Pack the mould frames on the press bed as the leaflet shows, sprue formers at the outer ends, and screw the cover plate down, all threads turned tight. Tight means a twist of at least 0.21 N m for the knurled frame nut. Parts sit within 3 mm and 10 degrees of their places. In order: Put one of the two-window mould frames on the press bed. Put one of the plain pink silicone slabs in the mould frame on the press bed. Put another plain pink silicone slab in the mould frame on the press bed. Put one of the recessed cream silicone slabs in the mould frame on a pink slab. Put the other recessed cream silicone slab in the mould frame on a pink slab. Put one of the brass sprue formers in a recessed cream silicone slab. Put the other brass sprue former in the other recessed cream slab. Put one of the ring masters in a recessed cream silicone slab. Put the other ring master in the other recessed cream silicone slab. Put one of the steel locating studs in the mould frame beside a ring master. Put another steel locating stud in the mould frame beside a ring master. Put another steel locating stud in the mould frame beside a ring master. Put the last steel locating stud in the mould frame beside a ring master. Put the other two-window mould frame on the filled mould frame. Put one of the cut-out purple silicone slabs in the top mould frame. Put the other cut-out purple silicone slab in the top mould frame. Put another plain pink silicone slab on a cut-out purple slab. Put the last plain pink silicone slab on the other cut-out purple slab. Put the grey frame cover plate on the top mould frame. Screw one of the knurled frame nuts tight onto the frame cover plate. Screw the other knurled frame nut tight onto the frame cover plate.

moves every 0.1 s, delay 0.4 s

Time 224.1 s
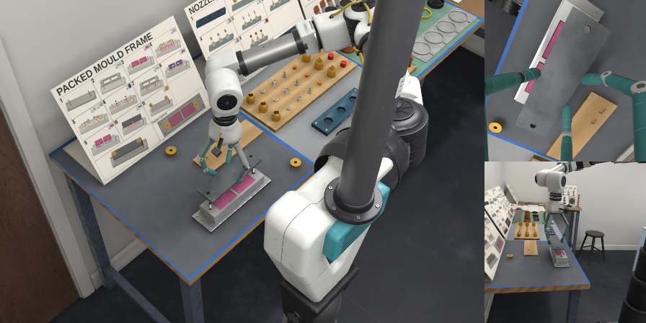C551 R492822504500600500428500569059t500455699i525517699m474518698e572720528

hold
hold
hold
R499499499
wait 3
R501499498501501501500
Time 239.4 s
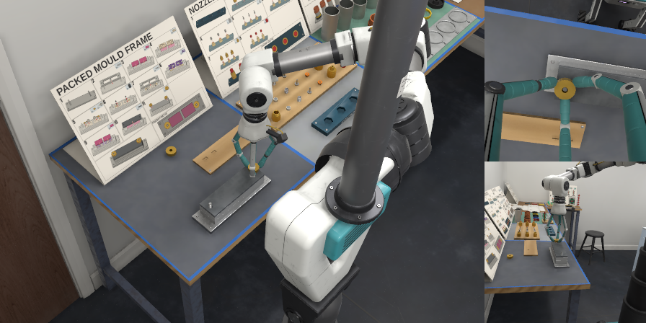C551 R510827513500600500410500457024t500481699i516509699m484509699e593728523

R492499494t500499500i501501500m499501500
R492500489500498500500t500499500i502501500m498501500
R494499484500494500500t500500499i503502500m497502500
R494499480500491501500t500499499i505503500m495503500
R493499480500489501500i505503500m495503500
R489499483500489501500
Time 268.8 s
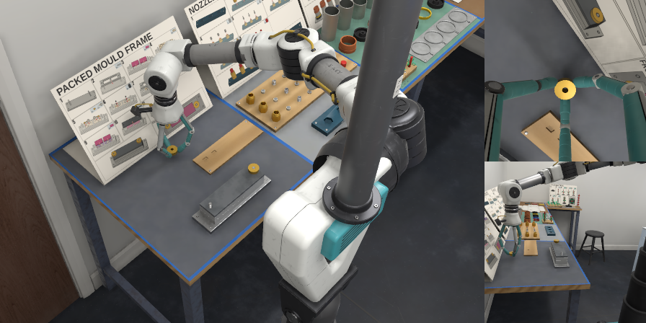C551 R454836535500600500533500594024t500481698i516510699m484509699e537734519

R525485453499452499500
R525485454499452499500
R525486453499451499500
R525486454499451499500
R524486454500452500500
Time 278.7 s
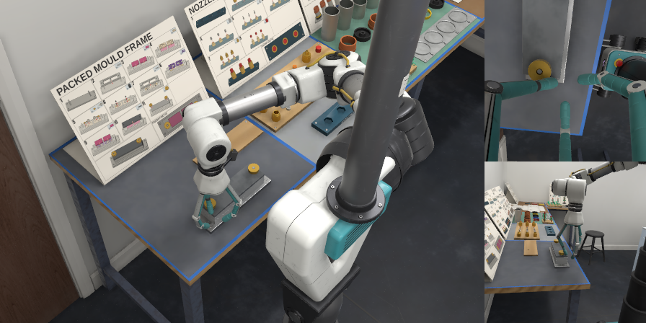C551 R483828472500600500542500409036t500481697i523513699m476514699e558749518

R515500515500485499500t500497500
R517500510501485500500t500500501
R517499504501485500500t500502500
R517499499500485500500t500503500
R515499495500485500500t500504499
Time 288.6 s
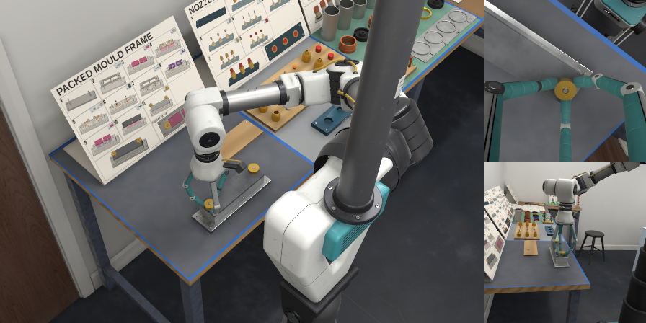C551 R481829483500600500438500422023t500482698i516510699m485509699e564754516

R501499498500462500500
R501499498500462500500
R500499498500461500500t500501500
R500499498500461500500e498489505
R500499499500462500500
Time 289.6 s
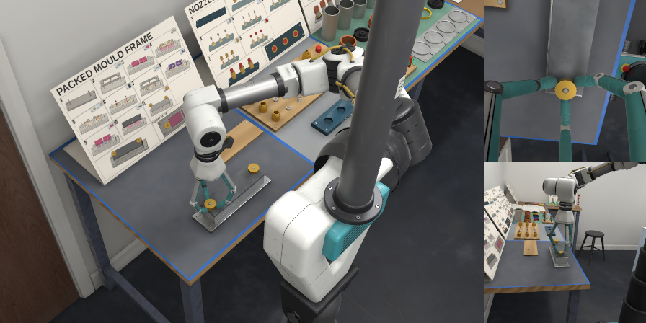C551 R481828483500600500544500410028t500480698i519511699m482511699e562746520

Rt500501500
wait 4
R500500498
hold
hold
Rt500502500
hold
Rt500496502i497498501m502498501
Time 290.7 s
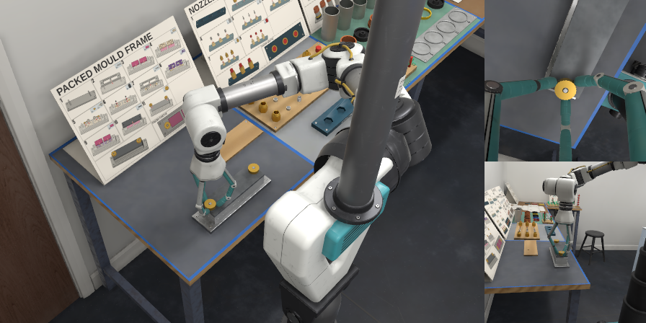C551 R481829483500600500562500422028t500480698i519511699m483511699e561745520

hold
Ri497498500m503498500
R500499499t500506498i493496497m507496497
Rt500519494i478487491m522487491
Rt500530489i464480482m535480482
Rt500530488i460478479m539478479
Ri461477479m539478479
R500498499501505500500
R500498499501515500500m540478479
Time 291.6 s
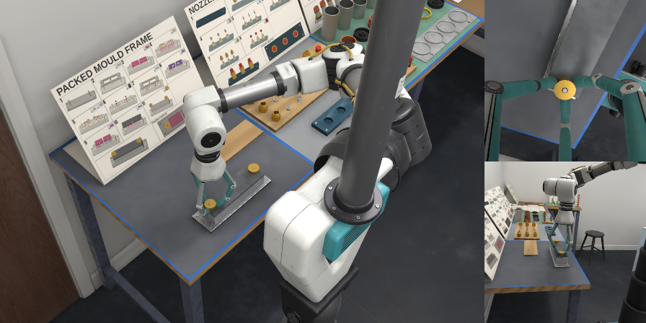C551 R481829483500600500562500422022t500482698i515509699m485508699e561745520

R500498499500524500500
R500498499500530500500
R500498499500531500500
R500498499500531500500
R501498499500531500500i459479479m538476479
R501498499501531500500
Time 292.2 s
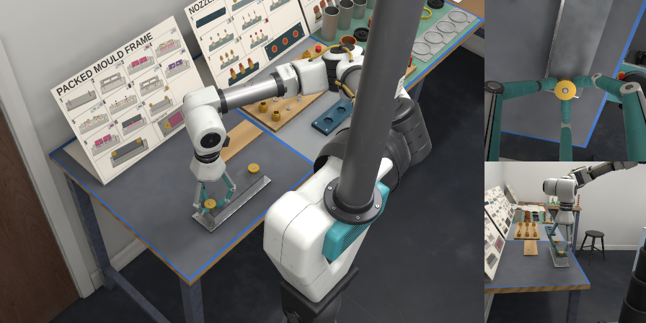C551 R481829483500600500547500412022t500482698i516508699m486510699e561746520

R501498499501531500500
R500498499501531500500e503504498
R500498499500531500500
R500498499500531500500
R501498499500531500500
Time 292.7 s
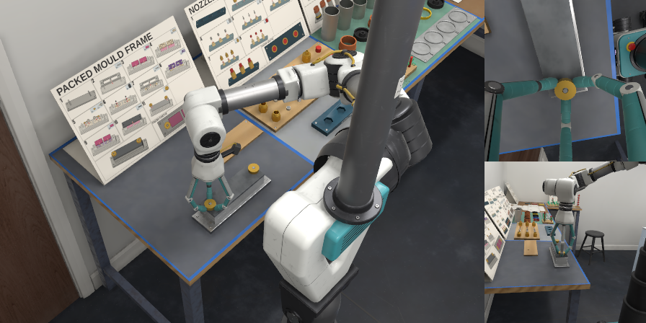C551 R481829483500600500502500400022t500482698i516509699m486509699e563749518

R501498499500531500500
R500498499500532500500i459480479
R500498498500532500500
R500498498501526500500
R501498498501515500500
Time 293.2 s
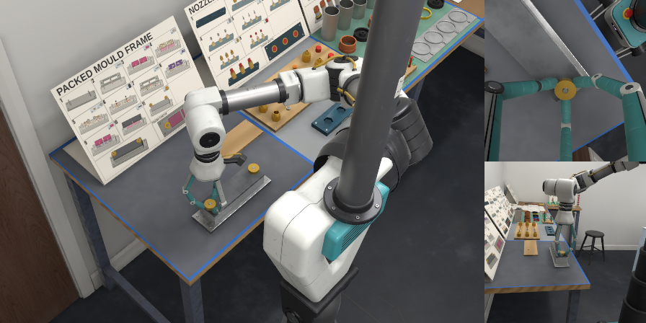C551 R481829483500600500457500410022t500482698i516509699m486509699e563752517

hold
hold
Rt500527490
hold
R500498498500494500500t500514495i478489491m521487491
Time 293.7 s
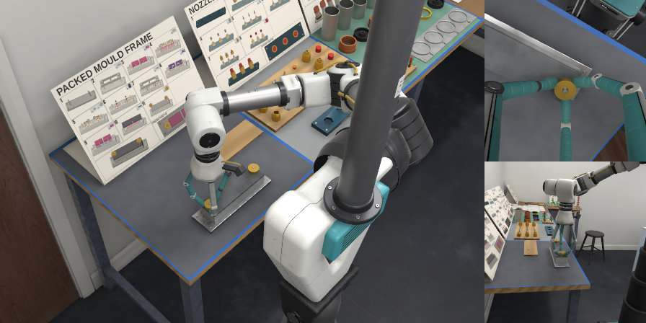C551 R481829483500600500427500432022t500482698i516509699m486509699e564755515

R500498499500484500500t500501500i500500501m500500501
R500498499500474500500t500499500i501500500m499501500
R500498499500469500500t500499500i502500500
R500499498500467499500t500499499i501500499m500501499e498490506
R500499498500467499500
R500499498501467500500m501501500
R500499499501467500500
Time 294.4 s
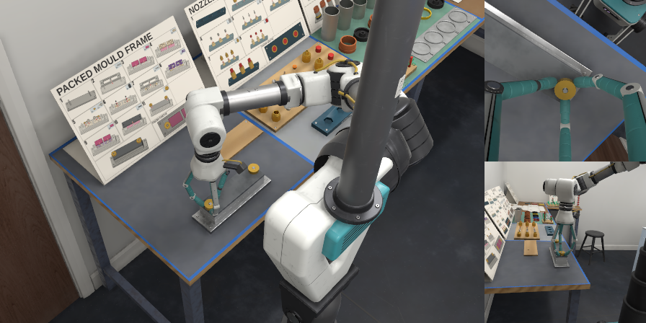C551 R481829483499600500438500422026t500480698i517511700m483509700e564754516

R501499499500473500500
R500499499500484500500
hold
Rm501499499
Rt500501500i500499500
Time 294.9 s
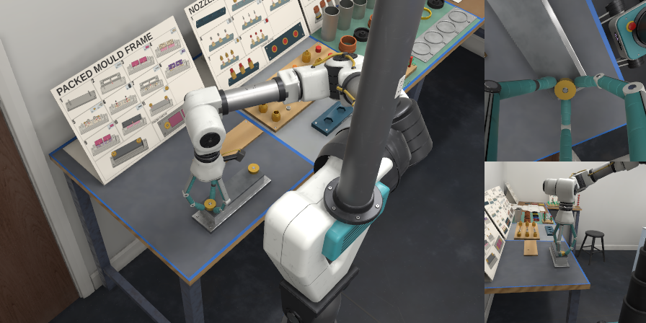C551 R481829483500600501483500402028t500479697i518511699m483511699e563751518

hold
Rt500500502i497498500m499499500
hold
Rt500501502i501500501m499500501
Rt500504500
Rt500505500
Rt500506498i492495497m508495497
R500499498t500518494i477486491m523487491
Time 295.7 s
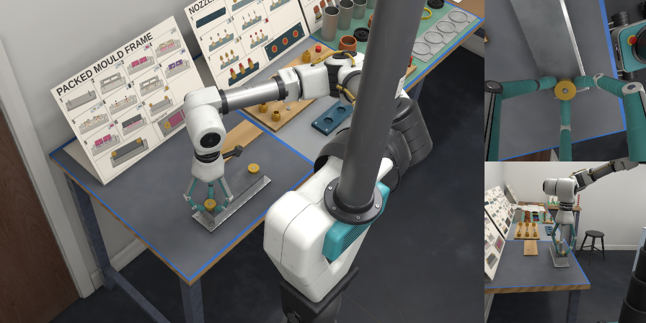C551 R481829483500600500497500400028t500479699i517510699m482511699e563750518

Rt500529487i463479482m536479482
R500498498500503500500t500532486i460477479m539478480
R500498497500509500500t500530487
R500498497500515500500
R500498497500518500500m538480481
R501498497500519500500i459479479
R501498497500520500500
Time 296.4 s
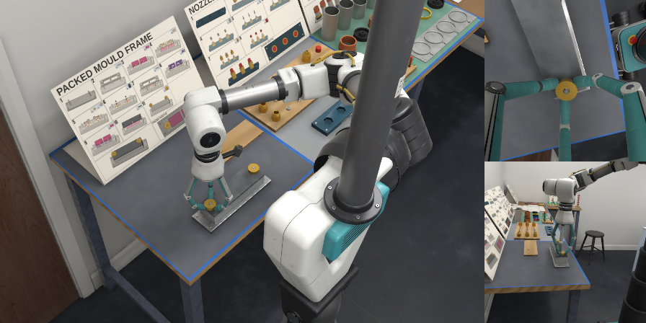C551 R481829483500600500496500400022t500484698i517509699m484508698e563750518

R500498497500520500500
R500498497500520500500i458482479m537477480
R500498497500519500500i457484479m535475480
R500498497500519500500i456486479m534473480e503501500
R500498497500519500500
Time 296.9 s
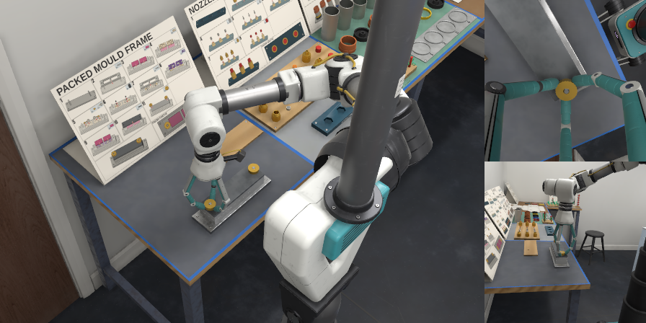C551 R481829483500600500472500404022t500484698i518507699m485510699e563752517

R500498497500520500500i455487479m534473480
R500498497500520500500
R499498497500520500500i455488479m534472480
R499498497500516500500
Ri454489479m534471480
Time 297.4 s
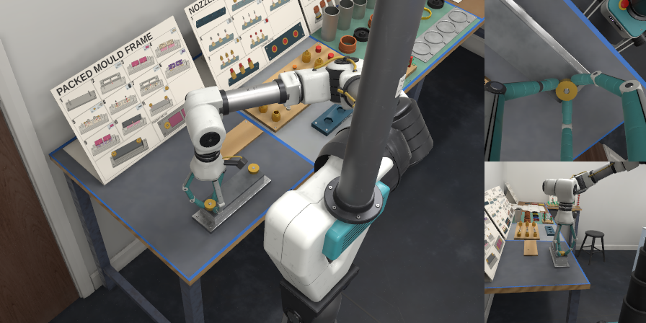C551 R482829483500600500446500416022t500484698i518505699m486511698e563753516

hold
hold
hold
R499498497500490500500t500515495i477492492m518485492
R499498497500479500500t500501500i500500501m501500500
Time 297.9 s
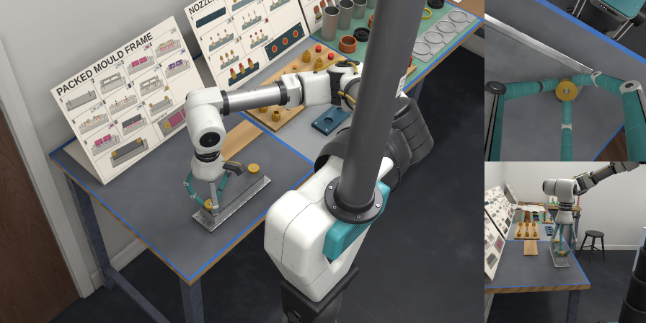C551 R482829483500600500427500432022t500484698i518506699m485511699e564755515

R499498498500471500500t500499500i501500500m500501500
R499498498500468500500i502501500m500502500
R500498498500467500500t500500499m500502499
R500499498500467500500i502501500m499501500
R500499499501467500500
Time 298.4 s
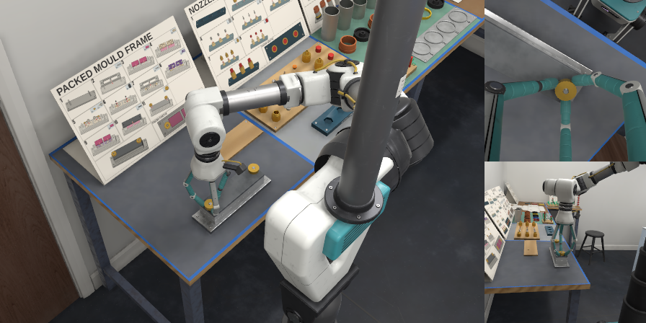C551 R482829483500600500434500425024t500482698i518507699m484510699e564754516

R500499499501469500500
R500499499500478500500
hold
hold
hold
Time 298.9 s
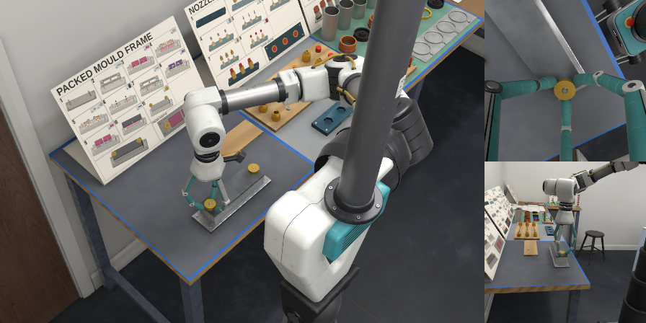C551 R481829483500600500477500403030t500480698i521508699m482512699e563751517

hold
Rt500496501i495501500m503497500
hold
Rt500497501i495500500m503497500
Rt500502500i496499499m503497499
Rt500513497i483492494m516490494
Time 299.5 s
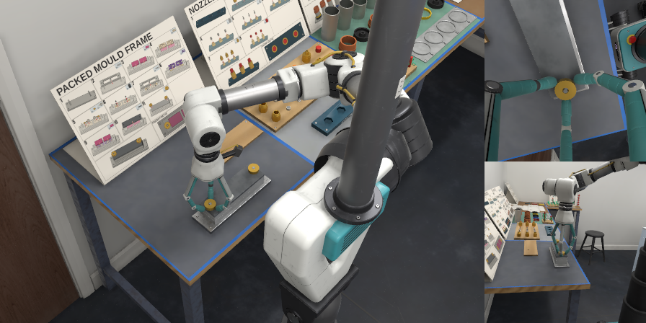C551 R481829483500600500496500400030t500480698i521509699m482512699e562750518

Rt500524492i470484486m529482486
R500499499t500529488i461479479m539477479
Ri461479480
R500498499500503500500i461480480m537476480
R500498498500509500500t500526490
R500498498501515500500i460480480
R500498498501518500500i460481480m536475480
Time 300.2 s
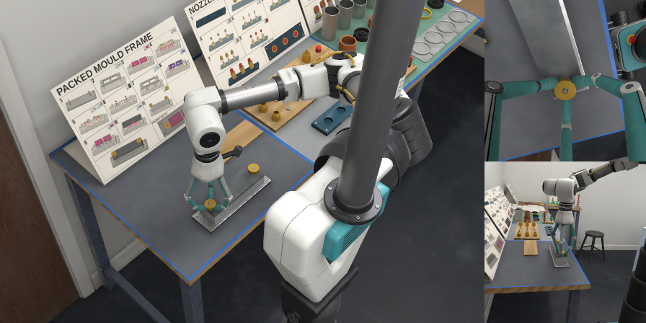C551 R481829483500600500496500400023t500482697i516508698m486510698e562750518

R500498498501519500500
R500498499500519500500i459485480m534473480e504501500
R500498499500519500500
R500498499500520500500i457488480m532470480
R500498499500520500500i457490480m531467480
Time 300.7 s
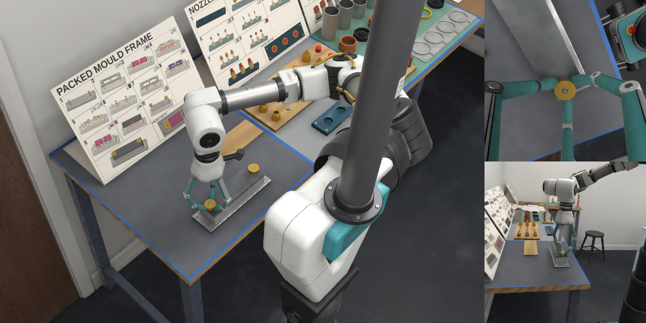C551 R481829483500600500479500402022t500482697i517505698m487512698e563751517

R499498499500519500500i456492481m530466480
R499498499500519501500i456493481m530464480
R499498499501519500500i455494480m529463479
R499498499501520500500
R499498499501520500500i455496481m528462480
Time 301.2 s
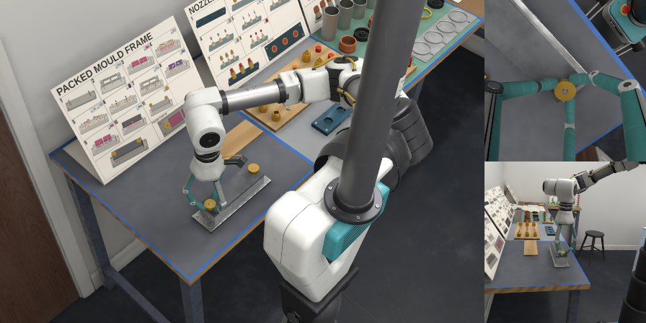C551 R482829483500600500452500412022t500482697i517502698m489515698e563752517

R500498500500517500500m527461480
hold
Rm526460479
hold
hold
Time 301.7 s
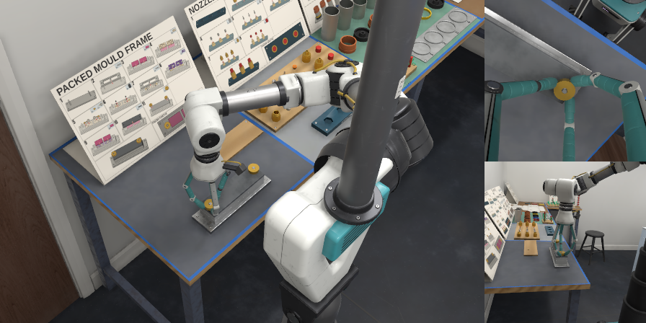C551 R481829483500600500430500429022t500481697i515506698m489514698e564755515

R500495500t500514495i479493492m517481491
R500493500t500501500i500499500m501500500
R500490500t500499500i501500500m499501500
R500488499t500499500i500501500m498500500
R501489499i499500499
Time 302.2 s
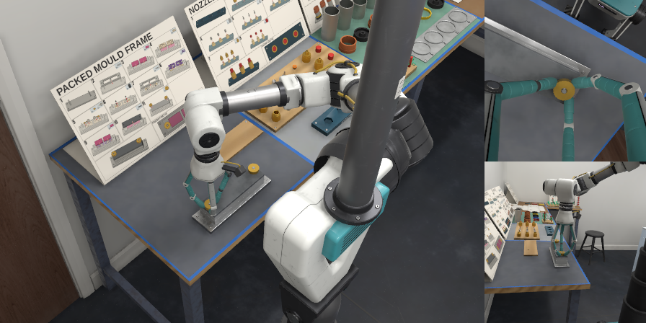C551 R481829483500600500426500433022t500481697i514508698m489513698e564755515

R501493499
Rt500499501i503502500m496500500
R500497498m494499501
R500498498t500498502i503503501m494498501
Rt500498501
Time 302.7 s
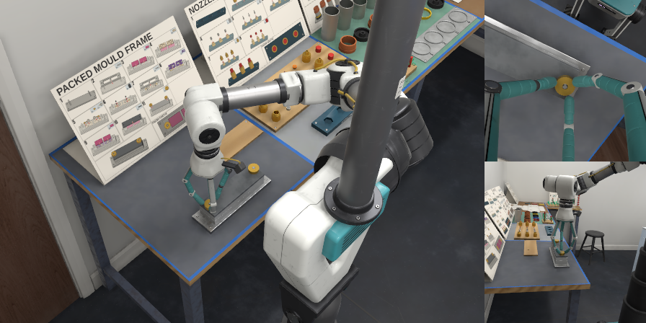C551 R481825483500600500426500433026t500479697i516509698m487514699e564754516

Rm498499500
R500496499t500497500i503501500m497501500
R501483498t500492500i508504500m492504500
R503468496t500487500i512507500m488506500
R509455489t500484500i514508500m486508500
R516451483t500483500i514509500m485508500e503482509
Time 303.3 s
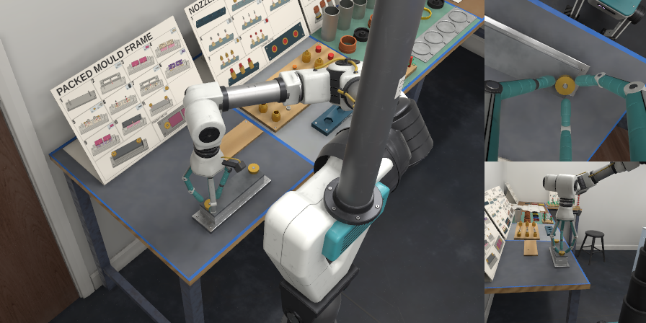C551 R481825483500600500426500433033t500477699i520512699m480512700e564754516

R521457479t500486500i512507500m487507500
R521467479
R515481485i504502500
Rm499501500
hold
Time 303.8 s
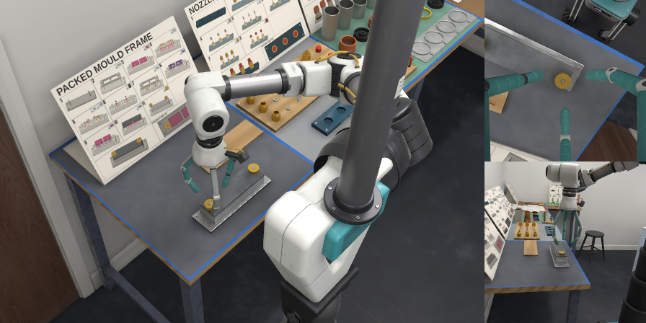C551 R484812480499600500426500433072t500457699i537521699m463521700e563750518

hold
hold
hold
hold
hold
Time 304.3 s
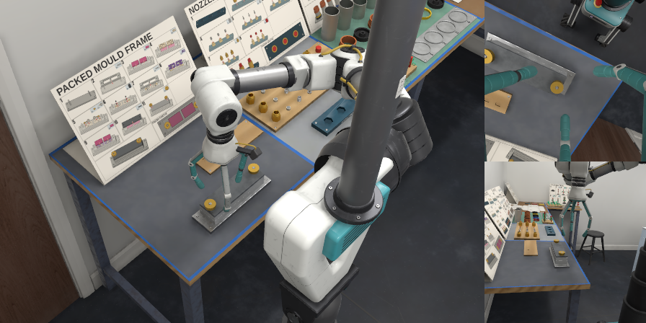C551 R490803475500600500426500433089t500449699i544526699m456526700e564747519

hold
hold
hold
hold
hold
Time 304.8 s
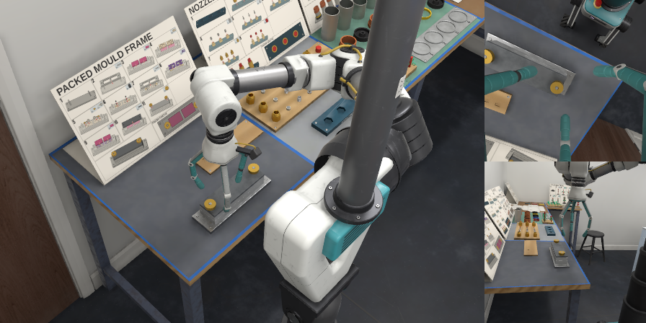C551 R490803475500600500426500433089t500449699i544526699m456526700e564747519

hold
hold
hold
hold
hold
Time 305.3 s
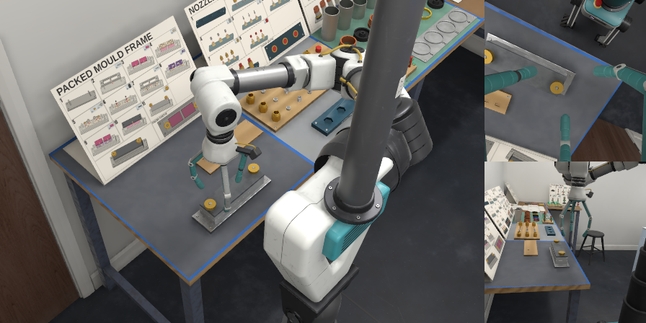C551 R490804475500600500426500433089t500449699i544526699m456526700e564747519

done
